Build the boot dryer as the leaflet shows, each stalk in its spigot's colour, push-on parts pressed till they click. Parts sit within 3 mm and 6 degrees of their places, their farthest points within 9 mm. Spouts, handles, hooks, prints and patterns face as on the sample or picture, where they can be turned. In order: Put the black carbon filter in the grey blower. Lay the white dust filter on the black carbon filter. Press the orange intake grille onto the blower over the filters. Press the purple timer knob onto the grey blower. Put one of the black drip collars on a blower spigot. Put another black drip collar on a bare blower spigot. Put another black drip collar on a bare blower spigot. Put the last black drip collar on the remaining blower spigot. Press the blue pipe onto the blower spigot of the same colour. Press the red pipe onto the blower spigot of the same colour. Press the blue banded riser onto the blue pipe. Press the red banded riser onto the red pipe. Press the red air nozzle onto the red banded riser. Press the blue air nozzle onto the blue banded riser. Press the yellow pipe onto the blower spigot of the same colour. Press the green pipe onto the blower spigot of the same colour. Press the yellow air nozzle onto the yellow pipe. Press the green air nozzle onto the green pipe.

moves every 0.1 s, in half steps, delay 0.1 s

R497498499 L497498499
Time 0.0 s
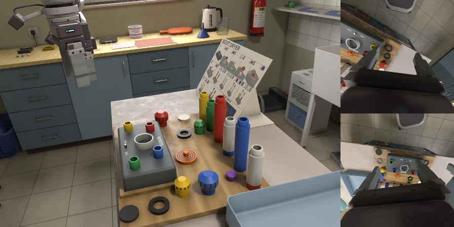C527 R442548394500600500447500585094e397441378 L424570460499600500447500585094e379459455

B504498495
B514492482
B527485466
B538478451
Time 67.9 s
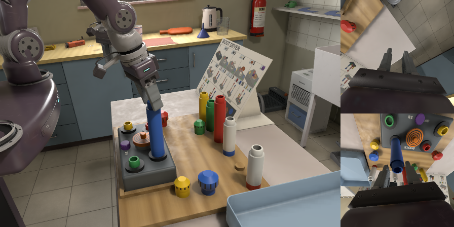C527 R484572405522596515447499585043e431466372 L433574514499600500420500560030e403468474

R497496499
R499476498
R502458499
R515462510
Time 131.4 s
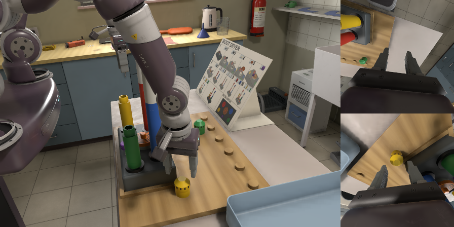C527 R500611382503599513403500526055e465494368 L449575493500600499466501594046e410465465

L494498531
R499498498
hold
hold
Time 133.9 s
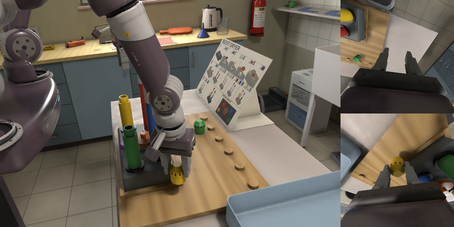C527 R498609381505599513405501530040e463492367 L449575499499600500464500593046e411466470

R454404496497524502500
R448408502495524503500
R444412506495524503500
R439416514497526502500
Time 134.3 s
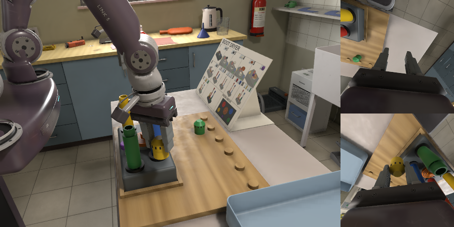C527 R487586380507599509413502548040e446474366 L449575499499600500464500593046e411466470

R434422526498528501500
R430432535499530503500
R426446548499530503500
R427462562499530503500
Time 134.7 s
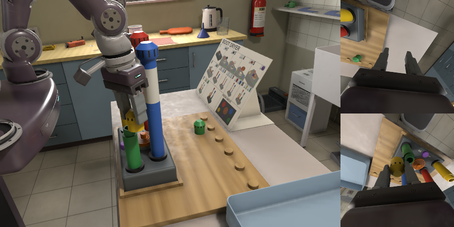C527 R472570387509599505425503566040e426463365 L449575499499600500464500593046e411466470

R431478573501528502500
R440490584503526501500
R452496594504526500500
R465500598504524500500
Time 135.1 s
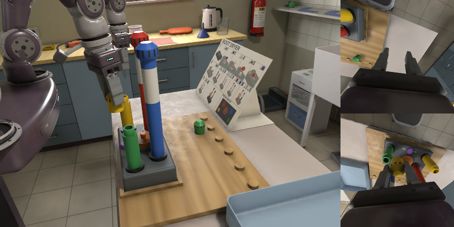C527 R459566404510599503441504581040e417461367 L448575499499600500464500593046e411466470

R479504601506522499500
R488506605506520499500
R495506606506518499500
R501508603505518497500
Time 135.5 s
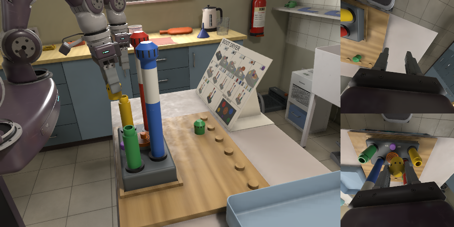C527 R455567426512599503455503589040e420464378 L449575499499600500464500593046e411466470

R501512587503516498500
R500518562504510500500
R500516537504506500500
R499508514
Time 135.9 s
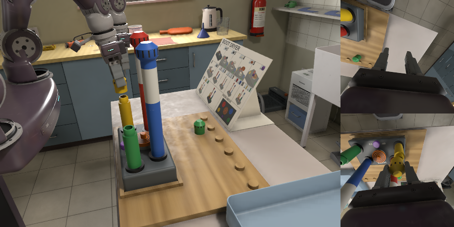C527 R456570443513599504464501593040e423470391 L449575499499600500464500593046e411466470

hold
hold
hold
R501514497
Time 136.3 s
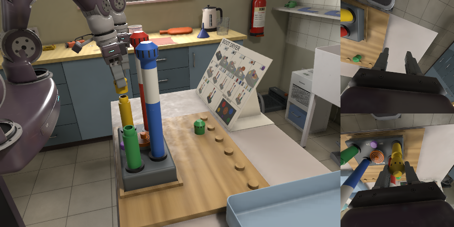C527 R456571444513599505465500594040e424471393 L449575499499600500464500593046e411466470

R501530497503500501500
R501532497 L499498498
R498526497
R498522497
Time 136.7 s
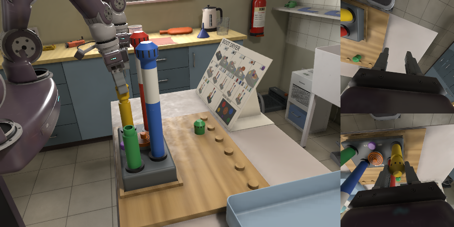C527 R456577444513599505465499594040e425473395 L449575499499600499464500593046e411466470

R498522497
R498526497
R500530496
R501530497
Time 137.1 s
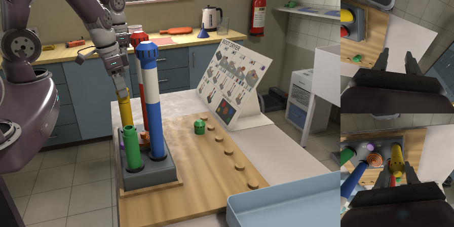C527 R456579444514599506465499594040e426475397 L448575499500600500464500593046e412466470

hold
R498518497
R498512497
R498510497
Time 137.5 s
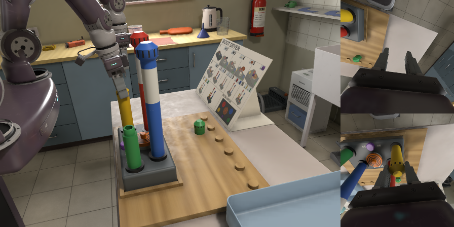C527 R456580444514599506465499594040e426475397 L448575499500600500464500593046e412466470

hold
hold
R498510497499500503514 L499498498500500500509
hold
hold
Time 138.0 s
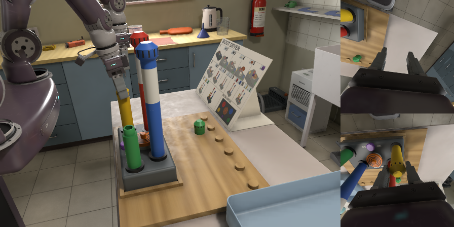C527 R456581444513599506465499594054e426475397 L448575499500600499464500593055e411466470

hold
R498484497 L508502491499504498500
R498460497 L528512480500510496500
R500446491 L549522468500520491500
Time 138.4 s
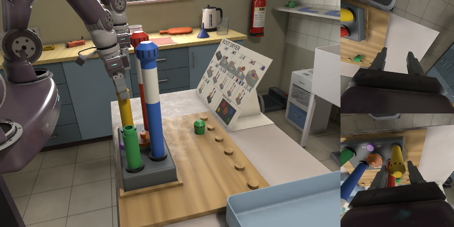C527 R456579444513599506465499594054e426475397 L450576498500600499466501594055e412466470

R502444483 L567530460499528489500
R503456461498504501500 L577534454499532487500
R506472430498506501500 L580536450498532485500
R507484407497508502500 L580536450498534485500
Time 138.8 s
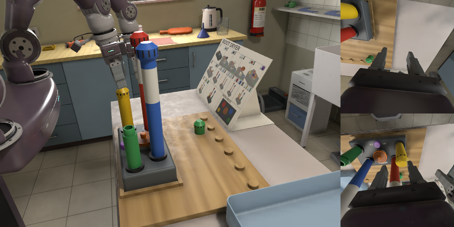C527 R456569440513599506466499594054e423469389 L463582491506600498483503599055e421471469

R509492394497510502500 L580536450498534485500
R510496391497510502500 L580536450497534486500
R511500393495510503500 L580536450497534486500
R511502393496512505500 L580536450497532483500
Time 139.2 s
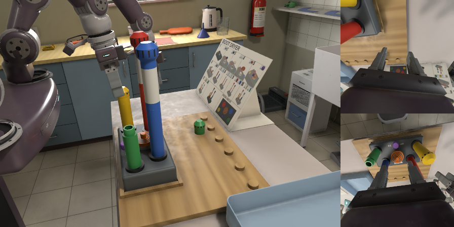C527 R459567416511599503473500596054e421464376 L483591479516599493512505599055e432479468

R513502392496512505500 L580536450497532483500
R515502393495512503500 L580536450498534485500
R520504392495512503500 L582538449497534483500
R526504396496512505500 L580540450497532483500
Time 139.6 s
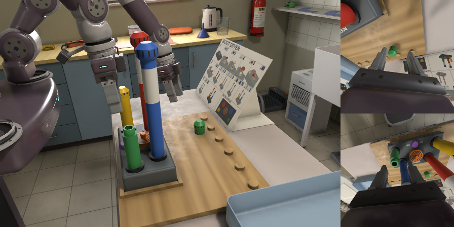C527 R463568393508600501482501598054e418462366 L501600469523596486537504593055e443490465

R535504400496512505500 L577542454497532483500
R545504405496514505500 L565540461498526485500
R556506411497514504500 L544536473500518488500
R563506416499514503500 L523526485501510493500
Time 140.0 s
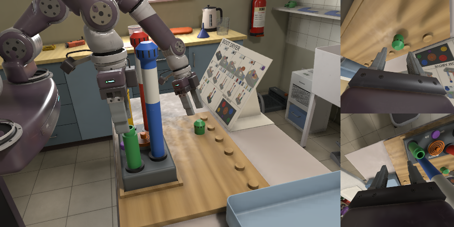C527 R472569372504600500491501600054e421462361 L516610460529594480556501583055e452503462

R565504420500514504500
R557504431499514503500 L500500500
R544504448498510501500
R528502468498506501500
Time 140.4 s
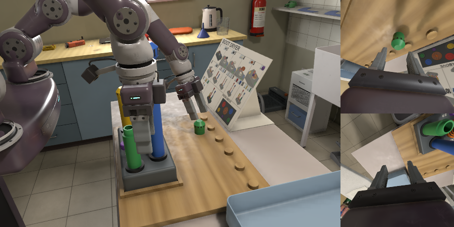C527 R485570356501600501501499600054e433465356 L519612459530593479558499581055e454507461

R513500486
hold
L497498499
hold
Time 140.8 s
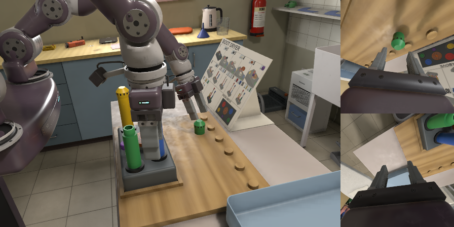C527 R488570353500600500503500600054e437466355 L518612459530593479558499581055e454507461

hold
L498514501
L498530501498502501500
L498538501
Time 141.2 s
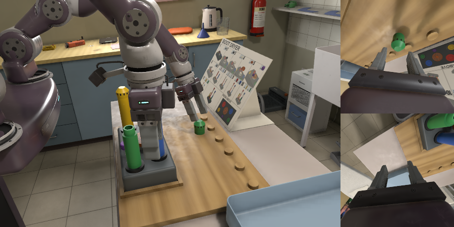C527 R488570353500600500503500600054e437466355 L518613459530593479558499581055e454508461

L498540501
L497534502
L498524501
L497512499
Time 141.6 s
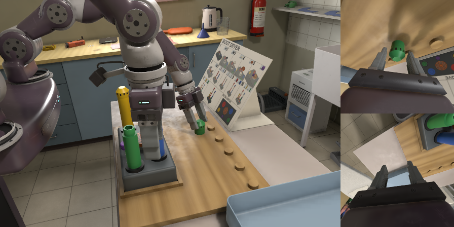C527 R488570353500600500503500600054e437466355 L518623459529593478559501581055e456516462

hold
hold
hold
L498498501500500500475
hold
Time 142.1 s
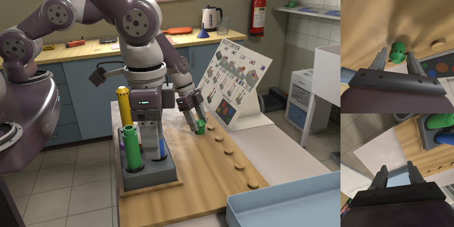C527 R488570353500600500503500600054e437466355 L518624459530593478559500581055e457517462

hold
hold
L497484499
L497458499
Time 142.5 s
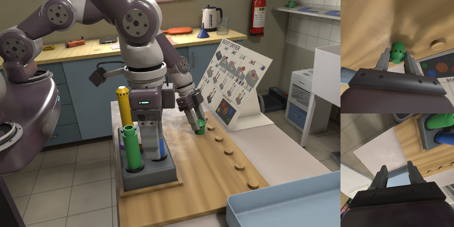C527 R488570353500600500503500600054e437466355 L518624459529593478559500581040e457517462

L494430497
L487408489
L485396486499498503500
L482392485
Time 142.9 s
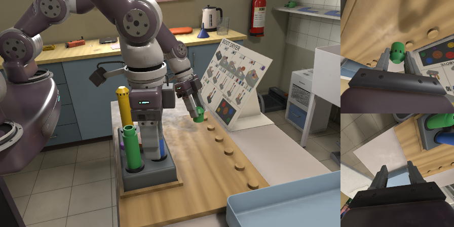C527 R488570353500600500503500600054e437466355 L517607457530593478558500581040e453505461

L482392485501498502500
L481392483501498502500
L479392482501498502500
L477394479499496503500
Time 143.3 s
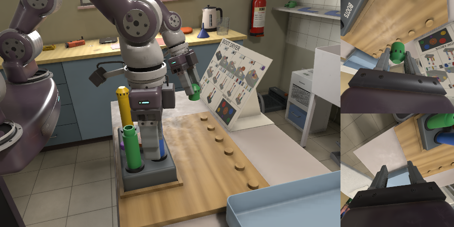C527 R488570353500600500503500600054e437466355 L514587454530593479557500582040e444488457

L473396472500496504500
L469400465500496504500
L464406456501494502500
L455414449501494502500
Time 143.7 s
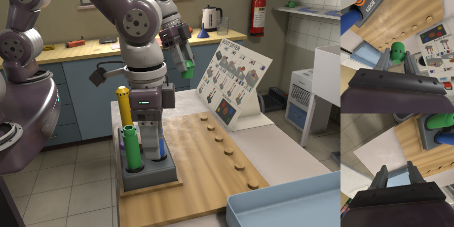C527 R488570353500600500503500600054e437466355 L508562447529594481554500584040e432475453

L447422443500494504500
L435434438500492504500
L431450438499492503500
L429468444499492503500
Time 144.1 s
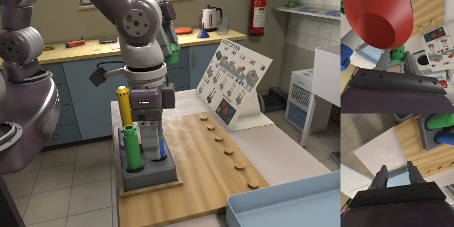C527 R488570353500600500503500600054e437466355 L496547435529594484548500588040e417465447

L433482450499492503500
L437494457499492503500
L441504460501492502500
L442512459500492500500
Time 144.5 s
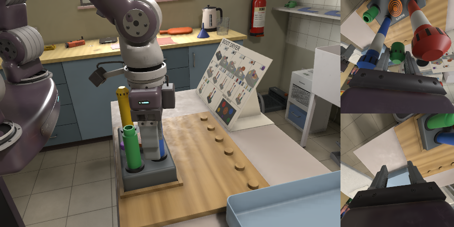C527 R488570353500600500503500600054e437466355 L484544425529595486543500590040e404460444

L444524458500490500500
L448538456500488500500
L454554448499488498500
L463566438496488497500
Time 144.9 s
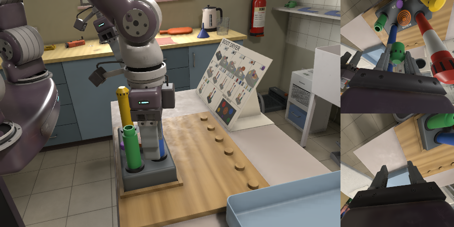C527 R488570353500600500503500600054e437466355 L471551414531595490535499594040e398459442

L477570430495488496500
L492570424497488495500
L500562431495492496500
L504550450496494497500
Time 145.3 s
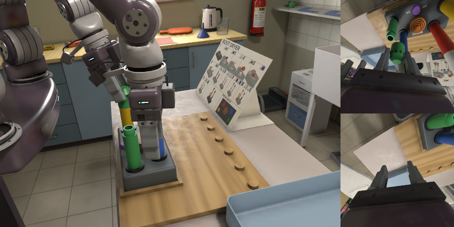C527 R488570353500600500503500600054e437466355 L468566399535593491526499597040e404463434

L502532471
hold
hold
L499498503499500498500
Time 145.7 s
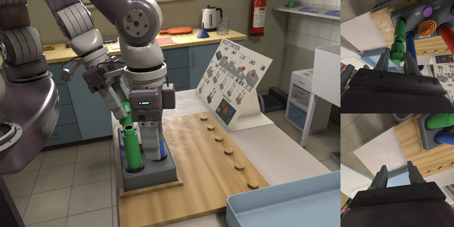C527 R488570353500600500503500600054e437466355 L468572393535593491524500597040e409468427

hold
L498498501
hold
L498506501
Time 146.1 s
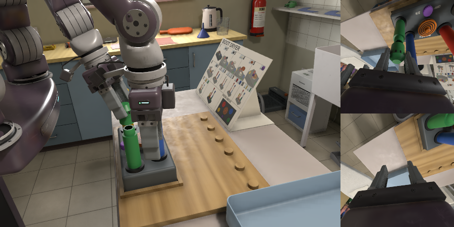C527 R488570353500600500503500600054e437466355 L468572393536593491524500597040e409468428

L499522503
L499530503
L498526501
L497522502
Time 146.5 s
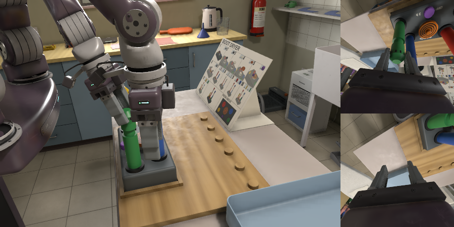C527 R488570353500600500503500600054e437466355 L468577394536593491524500597040e411470426

L498522501
L498524501
R498498501 L500526500
L500528500501500502500
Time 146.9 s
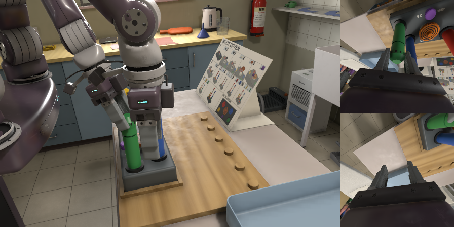C527 R487570353500600500503500600054e437466355 L468581393537593491524500597040e413472425

L501524502
L501520502
L500512500
L500510500
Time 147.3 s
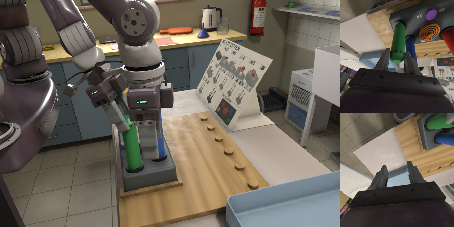C527 R487570353500600500503500600054e437466355 L468581393537592491524500597040e413473425

hold
hold
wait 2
L500510500501500502520
hold
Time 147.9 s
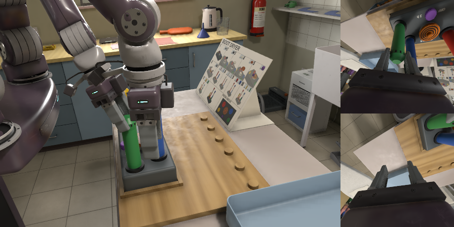C527 R487570353500600500503500600054e437466355 L468581393537593491524500597040e413473425

hold
hold
L497482502
Re500502500 L495460503e491470508
